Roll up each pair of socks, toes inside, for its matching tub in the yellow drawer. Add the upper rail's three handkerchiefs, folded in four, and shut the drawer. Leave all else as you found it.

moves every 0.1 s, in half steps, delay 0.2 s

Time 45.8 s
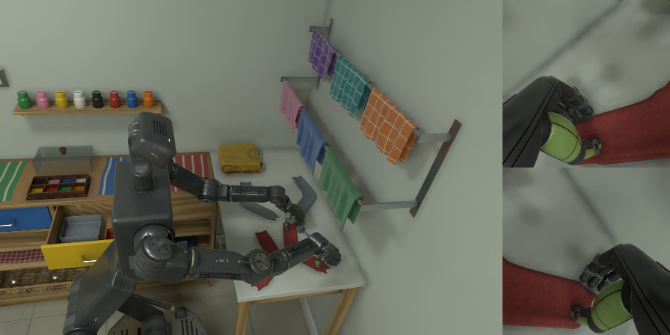C537 R600796493500600500578500562033t515523624i521570625m504571626r488571622l472573609e522731433 L574795541500600500404500473032t515477624i521430626m504430625r487429622l473427609e475758548

R497500497
R497500497
hold
R497500497 Lt500499500
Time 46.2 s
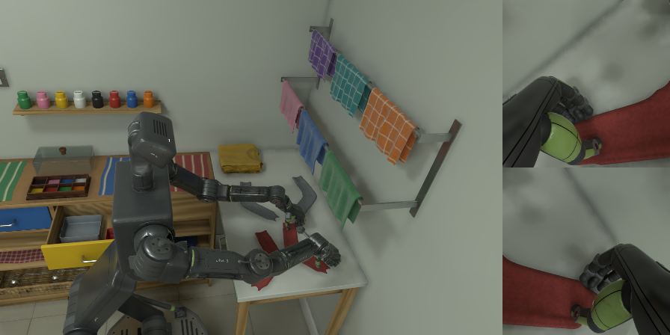C537 R600797493500600500578500562033t515523624i521570625m504571626r488571622l472573609e522731433 L574795541500600500404500473032t515477624i521430626m504430625r487429622l473427609e475758548

R497502497
hold
hold
R496500499 L498502500
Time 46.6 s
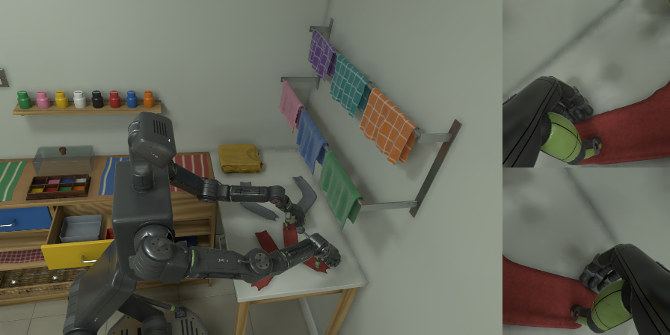C537 R600797493500600500578500562033t515523624i521570625m504571626r488571622l472573609e522731433 L574795541500600500404500473032t515477624i521430626m504430625r487429622l473427609e475758548

hold
Lt499499500
Rt500500501
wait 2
Lt499500500
hold
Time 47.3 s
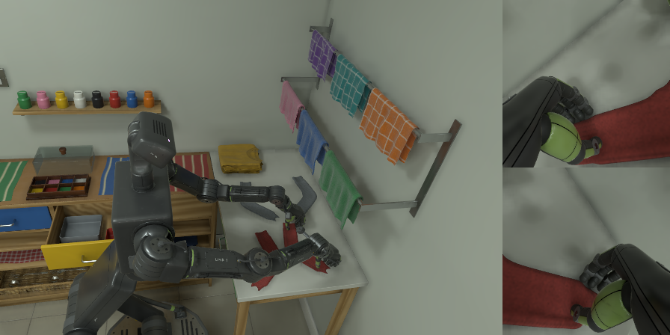C537 R600797493500600499578501562032t515523625i521570625m504571626r488571622l472573609e522731434 L574795541500600500404500473032t515477624i521430626m504430625r487429622l473427609e475758548

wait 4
Rt500500499
Rt500507499i500496500m500494499r500495500l500495500 Lt500495500i500506500m500505500r500505500l500505500
Rt500506499
Rt500504500i500496500m500494500r500495500l500495500 L498500501t500495500i500506500m500505500r500505500l500505500
Rt500503500i500495500m500495500r500495500l500495500 Lt500495500i500506500m500505500r500506500l500505500
Rm500495500r500495500l500495500 Lt500495500i500506500m500505500
Rt500504500i500495500m500495500r500495500l500494500 L498500500t500495500i500506500m500505500r500506500l500505500
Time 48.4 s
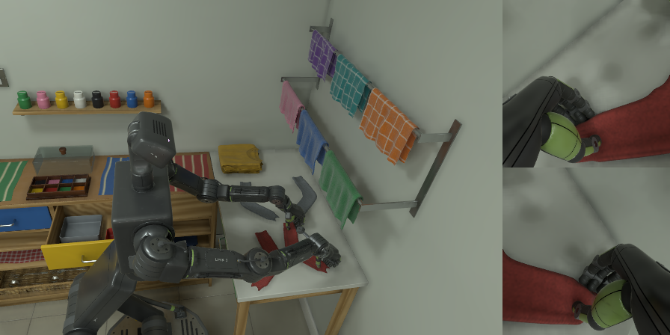C537 R599797493500600499578501562023t515528624i521567625m504565625r488566622l472568609e522731434 L574795541500600500404500473023t515473625i521436626m504435625r487434622l473432609e475758548

Rt500504500i500495500m500495500r500495500l500494500 Lt500494500i500506500m500505500r500506500l500504500
Rt500504500i500495500m500495500r500495500l501494500 Lt500494500i500506500m500505500r500506500l500504500
Rt500504500i500495500m500495500r500495500l501494500 Lt500494500i500507500m500505500r500506500l500504500
R497498497t500505500i500495500m500495500r500495500l500494500 Lt500494500i500507499m500505500r500506500l500504500
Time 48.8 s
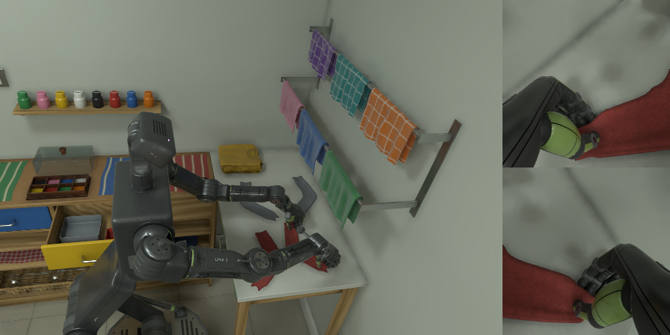C537 R599797493500600499578501562014t515530624i521561625m504559625r488560622l472561609e522731434 L574795541500600500404500473012t515468625i521443626m504441626r487441622l473437609e475758548

Rt500505500i500495500m500495500r500495500l500495500 Lt500494500i500507499m500505500r500506500l500504500
R496500499t500505500i500494500m500495500r500495500l500494500 Lt500493499m500506499r500506500l500504500
R496500499t500505500i500494500m500495500r500495500 L498500500t500497499i500504499m500506500l500504500
Rt500506500i500493499m500495500r500495500 Lt501493498i499501499m500501499l500507500
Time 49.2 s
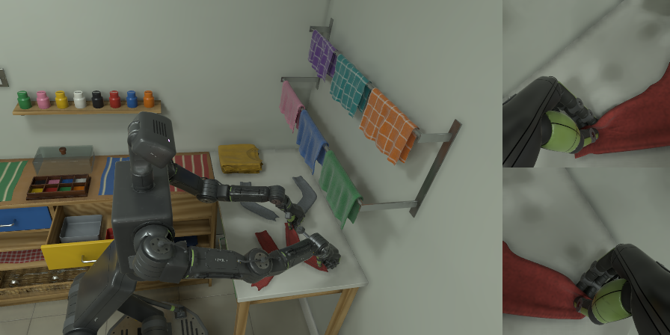C537 R599797493500600499578501562004t515535624i521555626m504552626r488554622l472554609e522731434 L574795541500600500404500473001t515464626i521450626m504447626r487449622l473442609e475758548

Rt501508499m500496499 Lt501484495i499506498m500502498l500506500
Rt501510497i500494498m500496498 Lt502476492i499510496m500504497
Rt502519493i499489496m501493496 Lt503473490i499514495m500506497
R497500497t503526490i498485494m501491496
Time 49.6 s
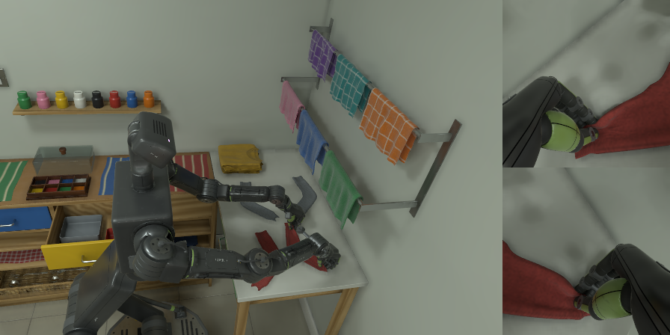C537 R600797493500600500578500562000t514536626i521551626m504550627r488548622l472549609e522731434 L574795541500600500404500473000t515463625i521449626m504449626r487453622l472449609e475758548

Rt503527490m501492496
Rm501492496 Li495515494m501508497
Ri498486494 L498500500t502476490
Rt503527489
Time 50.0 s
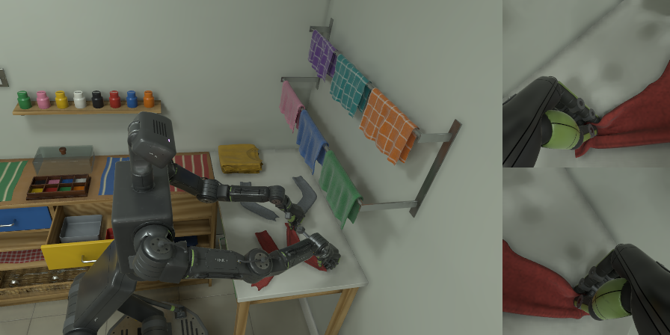C537 R600797493500600499578501562000t515536626i522550625m503548626r488547622l472549609e522731433 L574795541500600500404500473000t515459625i525448626m503448626r487453622l473451609e475758548

hold
Ri493489495
hold
hold
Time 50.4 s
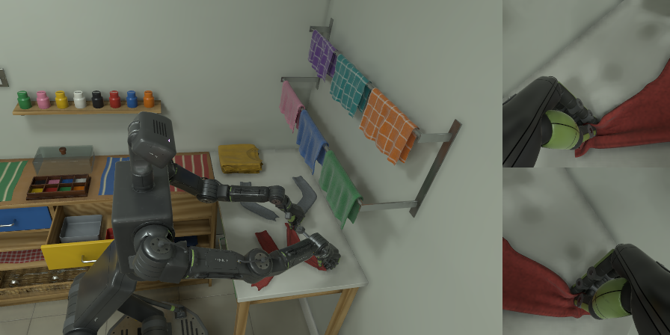C537 R600797493500600500578500562000t515537625i526547625m504549627r488547622l472549609e522731433 L574795541500600500404500473000t513459625i521448626m503449626r487453622l473451609e475758548

Ri499485494
hold
R495496497 L498498500
R489488495503502497500i495488495 L495488497500502498500
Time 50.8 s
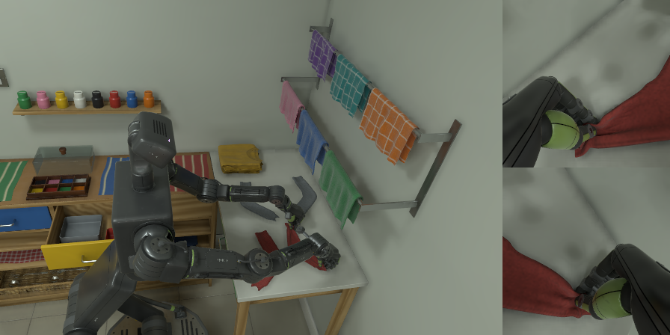C537 R600797493500600500578500562000t514537625i521550626m504549627r488547622l472549609e522731433 L574795541500600500404500473000t513459625i521448626m503449626r487453622l473451609e475758548

R484476490503504495500i494490495 L491476494501504494500
R475462485506506493500 L488462489502508492500
R469452484508508492500 L486452488502510490500
R464452481508510494500i495488494m501491495 L484450488502510490500
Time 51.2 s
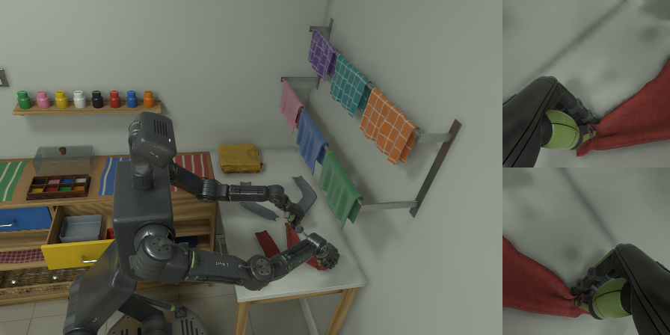C537 R598795492502600501579498561000t515538625i526547625m504549627r488547622l472549609e523732426 L573793541502600500403502475000t513459625i521448626m503449626r487453622l473451609e474759549

R461454482506510493500i496487494 L483454485502510490500
R459460482506510491500 L483460485502512490500
R455466481506512491500t505525490 L481464485502512490500
R452470478506512491500e492504451 L480470483500512490500
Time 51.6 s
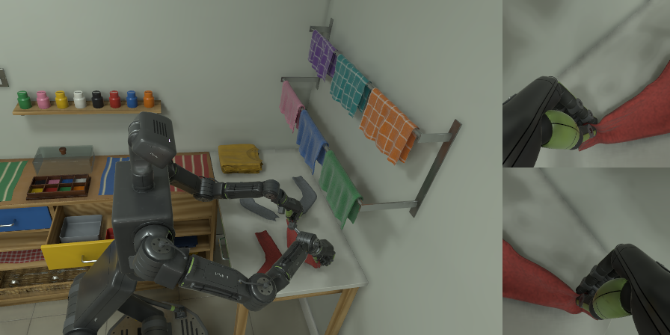C537 R591785489508600505583490555000t512538625i517551625m504550627r488547622l472549609e524733410 L571784538509600502402509482000t513459625i521448626m503449626r487453622l473451609e471760552

R450474477504512491500e490504456 L478476482500512490500
R448480477504512493500e487508460 L478478482500512490500
R448480477504512493500 L478480482500512490500
R449482475504512493500 L477482484500512492500
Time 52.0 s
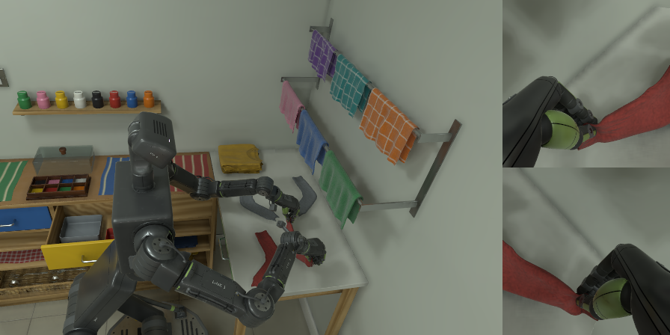C537 R582779484516598508587482547000t512538625i517551625m503550627r488547622l472549609e522734398 L567777535517599502402517491000t513459625i521448626m503449626r487453622l473451609e467762554

R449484475504512493500 L476482482500510492500
R449484475504512493500 L476484482500510492500
R449486475504510493500 L478486482500512494500
R448490477503510495500 L478488482500512494500
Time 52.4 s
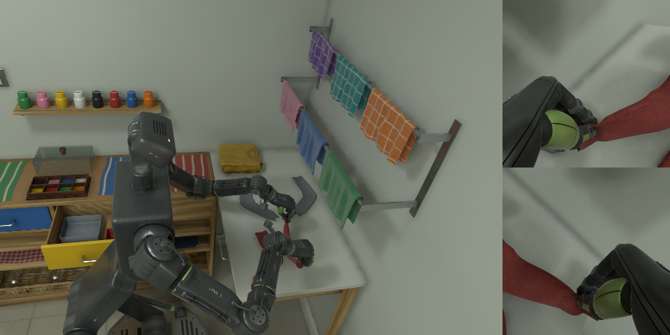C537 R571775479523597510589475538000t512538625i517551625m503550627r488547622l472549609e518737390 L562773531524597501403524500000t513459625i521448626m503449626r487453622l473451609e462764557

R448490477501512494500e488508483 L478490482500510494500
R446492476501512494500e489506485 L476492482500510494500
R449494475501510494500 L478492482498510493500
R450498477501510496500 L478494482498510493500
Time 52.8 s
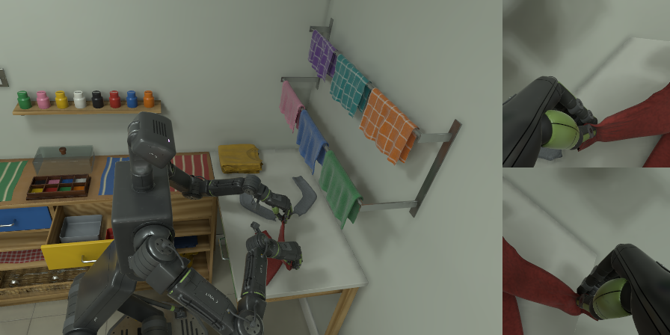C537 R560773473528595510591470529000t512538625i517551625m503550627r488547622l472549609e515740385 L558771527529596499405529508000t513459625i521448626m503449626r487453622l473451609e458765558

R458496479501508496500 L481496485499508496500
R466498486499506498500 L486498490499506498500
R478498490498506500500 L489498493499504498500
R486498497500502500500
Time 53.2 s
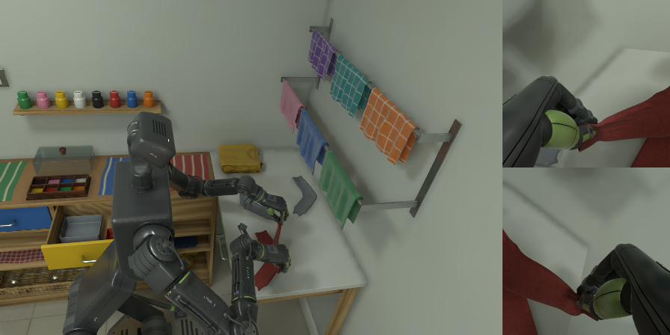C537 R550772468533594509591466522000t512538625i517551625m504550627r488547622l472549609e511742381 L554770523533594495407533514000t513459625i521448626m503449626r487453622l473451609e454766560

hold
hold
L499498498
hold
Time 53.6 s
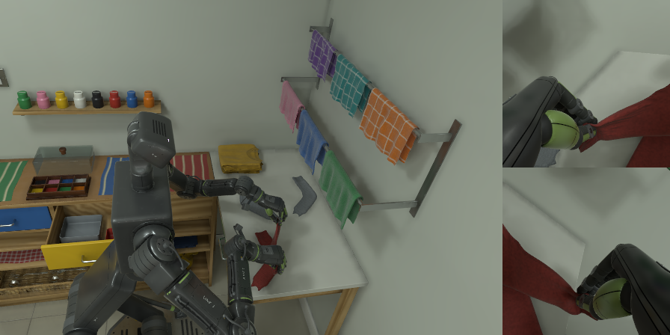C537 R547772467533594508592466520000t512538625i517551625m504550627r488547622l472549609e511743381 L552770522534594494407534516000t513459625i521448626m503449626r487453622l473451609e453767560

R500498500
R500500500
hold
hold
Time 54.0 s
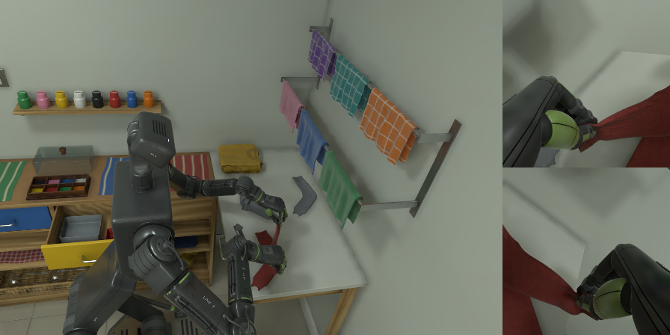C537 R547772467533594508592466520000t512538625i517551625m504550627r488547622l472549609e511743381 L552770522534594494407534516000t513459625i521448626m503449626r487453622l473451609e453767560

hold
R500498500
R506498500500502498500 L504498499500502498500
R513498499501504496500 L513498499501502496500
R521498499500506492500 L521498499500502494500
R527498498500506490500 L527498498499504489500
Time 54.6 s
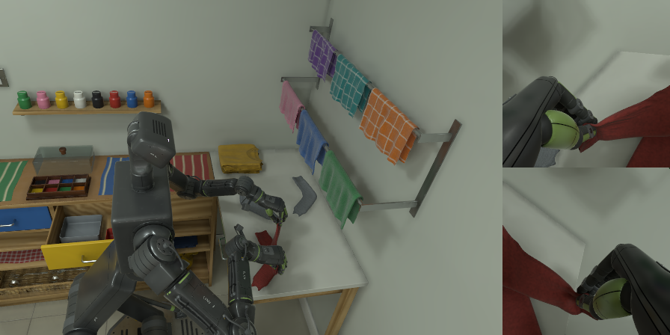C537 R548772467534594508592465520000t512538625i517551625m504550627r488547622l472549609e511743381 L553770522534594494408535516000t513459625i521448626m503449626r487453622l473451609e453766560

R529500499501506488500e505498505 L531500499497504487500
R529502499503508486500 L529504499497504487500
R525506498502508484500 L523508499496504483500
R515512498502506482500 L515514499497504481500
